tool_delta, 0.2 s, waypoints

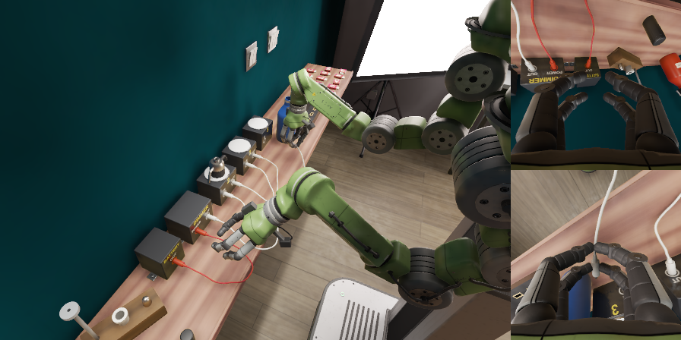R 161 701 921, 0 100 0, -81 0 -58, 0, tips 18 -9 144, 18 5 142, -18 10 144, -18 -12 145. L -62 599 393, -71 70 -3, -18 -23 -96, 26, tips 19 21 146, 18 -21 147, -18 -21 146, -18 20 147. Base. Camera 766, 1 68 74, 100 -2 0

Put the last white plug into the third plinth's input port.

R498505495500500475500t500519489i500473483m500467480r500534480 L500500500500500500501t500501500i500499500m500500500r500500500 B500500500
